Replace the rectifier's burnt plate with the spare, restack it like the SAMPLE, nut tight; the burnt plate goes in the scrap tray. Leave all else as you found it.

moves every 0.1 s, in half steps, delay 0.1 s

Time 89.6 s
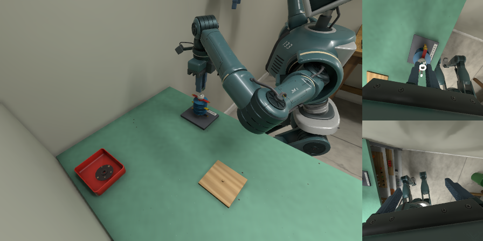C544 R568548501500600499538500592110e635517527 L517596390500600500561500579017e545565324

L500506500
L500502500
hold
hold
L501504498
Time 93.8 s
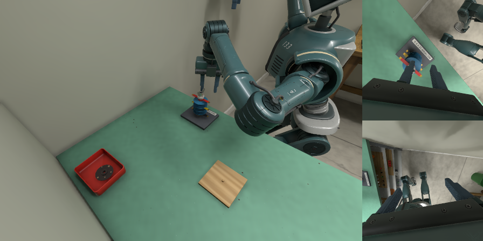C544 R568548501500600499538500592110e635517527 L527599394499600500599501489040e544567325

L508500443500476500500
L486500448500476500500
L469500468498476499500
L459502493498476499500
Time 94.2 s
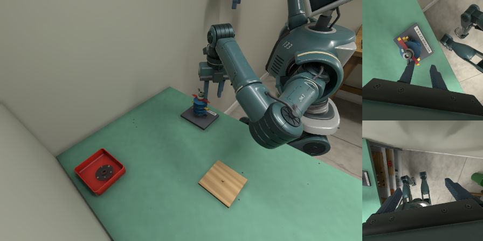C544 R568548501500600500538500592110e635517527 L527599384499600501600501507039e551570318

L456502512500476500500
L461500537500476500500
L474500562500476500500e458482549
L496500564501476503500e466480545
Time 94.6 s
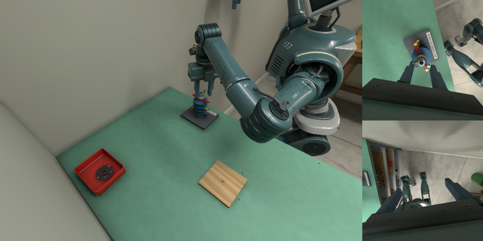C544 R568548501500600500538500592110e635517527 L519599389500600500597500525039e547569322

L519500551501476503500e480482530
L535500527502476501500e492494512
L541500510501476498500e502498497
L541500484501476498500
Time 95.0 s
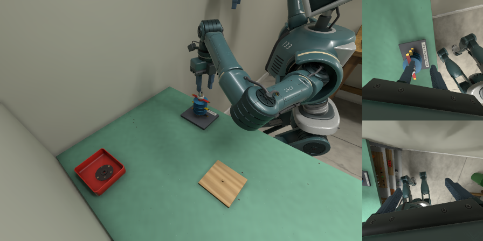C544 R568548501500600500538500592110e635517527 L523599398499600500591501542040e541566328

L537500458500476500500
L517500449500476500500
L492500454500476500500
L468500472500476500500
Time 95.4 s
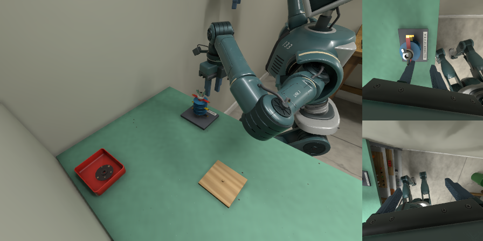C544 R568548501500600499538500592110e635517527 L528599389499600501580500560039e548568320

L457502486498476499500
L447502511498476499500
L446500539500476500500
L463500552502476501500
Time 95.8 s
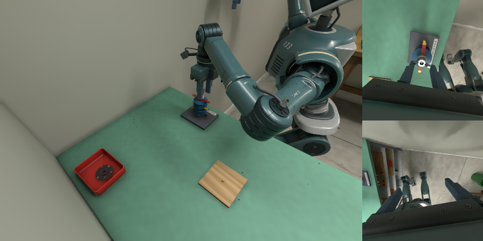C544 R568548501500600500538500592110e635517527 L517600391500600500568500574039e544567325

L489500553502476501500
L515500543502476501500
L531500532500478500500
L545500508500478500500
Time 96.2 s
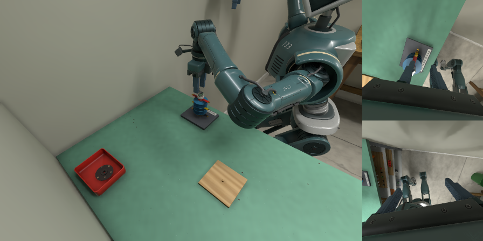C544 R568548501500600500538500592110e635517527 L517600399500600500555500584040e540566330

L554500483502476501500e521498471
L540500464502476501500e530500462
L516500458500476500500
L487502458498476499500
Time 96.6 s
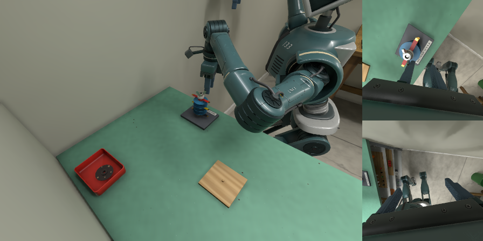C544 R568548501500600499538500592110e635517527 L526600395499600501537500593039e545566324

L469500463498476499500
L450500482500474500500
L435500505500476500500
L449500512500484500500
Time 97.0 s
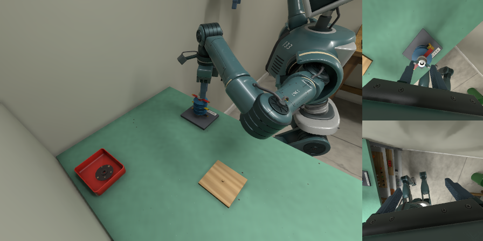C544 R568548501500600500538500592110e635517527 L518600390499600500521500598039e546567323

hold
L497500501
hold
hold
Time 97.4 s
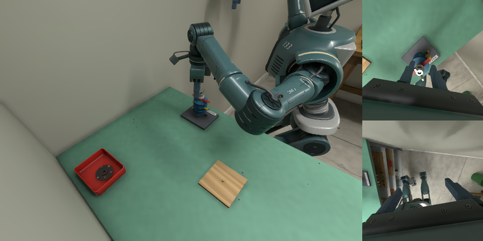C544 R568548501500600500538500592110e635517527 L513600391499600500517500599040e543566326

L493500514500492500500
L488500533500482500500
L495500544500478500500
L509500544500476500500
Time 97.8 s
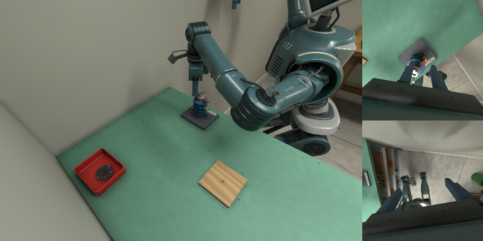C544 R568548501500600500538500592110e635517527 L512600395499600500508500600040e541566328

L532500531502476501500
L555502515502476501500
L553500492500476500500e516492479
L535500473500476500500
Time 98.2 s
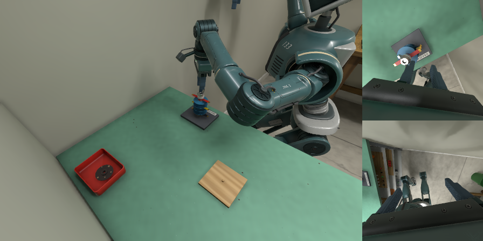C544 R568548501500600500538500592110e635517527 L520600401499600500490500600039e540565331

L510500459501474498500
L492500454501474498500
L465500458500476500500
L440500471500478500500
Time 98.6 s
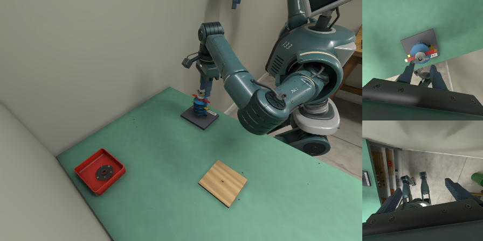C544 R568548501500600500538500592110e635517527 L519600391499600500470499595039e545566324

L442500493498484499500
L461500515
L502500511
L540502490
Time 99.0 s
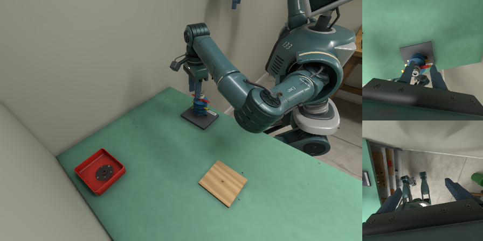C544 R568548501500600500538500592110e635517527 L511600391500600499463501593040e543565326

L543500482
hold
L503500499
L500502500500500500460
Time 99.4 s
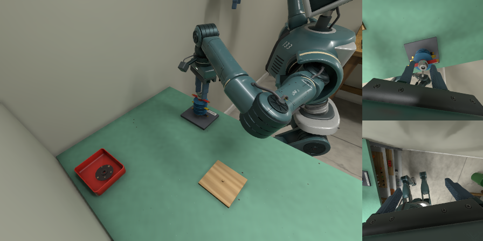C544 R568548501500600499538500592110e635517527 L517600389499600500463500593040e546566323

hold
L500500500
hold
hold
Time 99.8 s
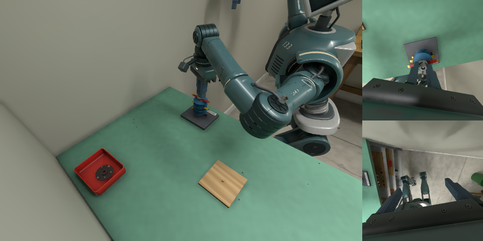C544 R568548501500600499538500592110e635517527 L517600390499600500463500593017e546566323

hold
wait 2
L501500498500540500500
L501500498498582499500
L501500498498598499500e500500500
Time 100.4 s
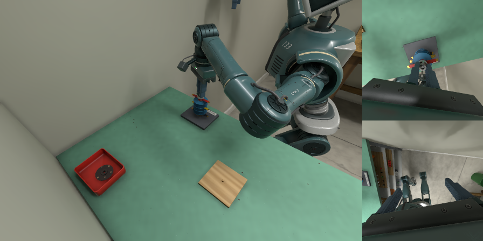C544 R568548501500600500538500592110e635517527 L517600390499600500482500598017e546567323

L501500498497600501500
L501500498497600501500
L501498498498600499500
L501498498497600498500
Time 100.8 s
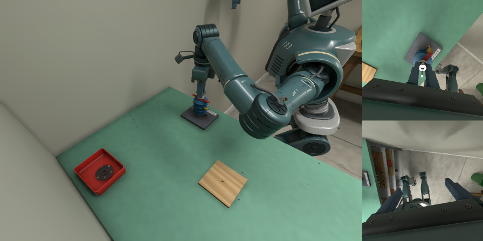C544 R568548501500600500538500592110e635517527 L517600390499600500553500585016e545568323

L501498498497600501500e500498500
L501498498499600502500
L500498500499596502500
L500500500497574501500
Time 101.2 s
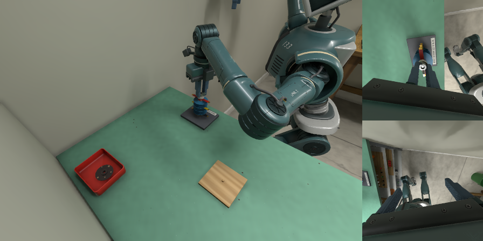C544 R568548501500600500538500592110e635517527 L518600389499600500593501536017e546568323

L500500500498550499500
L500500500501478498500
hold
hold
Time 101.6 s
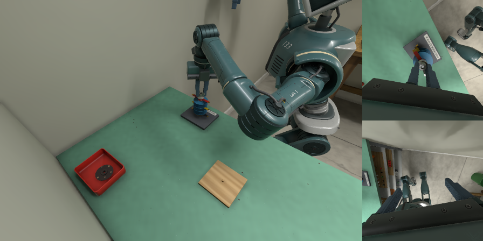C544 R568548501500600500538500592110e635517527 L517600389499600500599501516017e545569323

hold
hold
L500500500499498502533
hold
L500500500502500501500
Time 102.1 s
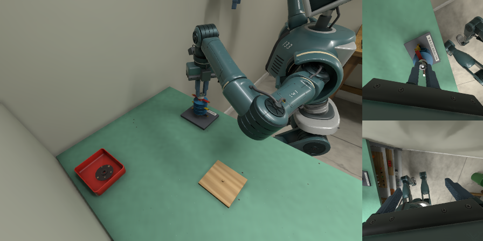C544 R568548501500600500538500592110e635517527 L517600389499600499598501518024e545568323

hold
L500500500500500500500
hold
L500496500
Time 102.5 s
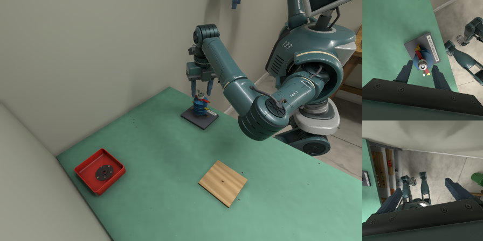C544 R568548501500600500538500592110e635517527 L518600389499600500598501518050e545569323

L500488500
L500478500
L500468500
L506454499500500500520
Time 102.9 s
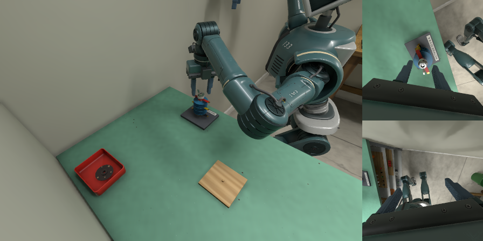C544 R568548501500600500538500592110e635517527 L517597389499600500598501518050e545567324

L516438498e502464508
L534432496e513454499
L554440490e521460490
L572456485
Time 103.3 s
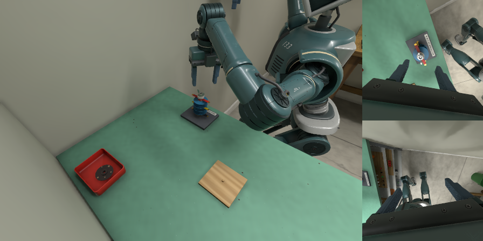C544 R568548501500600500538500592110e635517527 L523584389498600500598501518070e547559324

L582472484
L576486486
L561494490
L539500492
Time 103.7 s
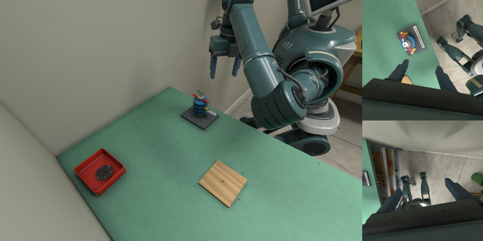C544 R568548501500600500538500592110e635517527 L539578386498600500598502518070e551558320

L517500497
hold
hold
hold
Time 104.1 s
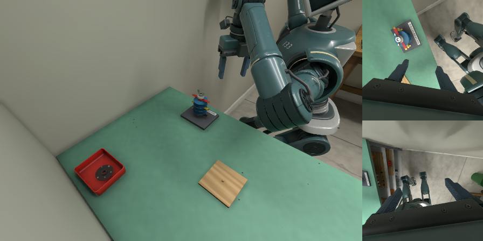C544 R568548501500600500538500592110e635517527 L543578385499600500598501518070e552558320

hold
hold
hold
hold
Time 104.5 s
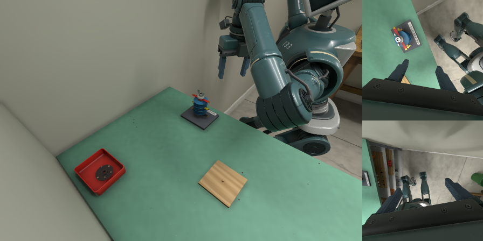C544 R568548501500600500538500592110e635517527 L543578385499600500598501518070e552558320

hold
hold
hold
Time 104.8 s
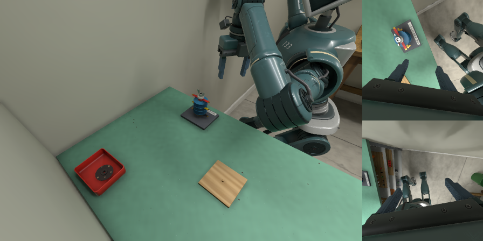C544 R568548501500600500538500592110e635517527 L542578385499600500598501518070e552558320

hold
hold
hold
hold
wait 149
done
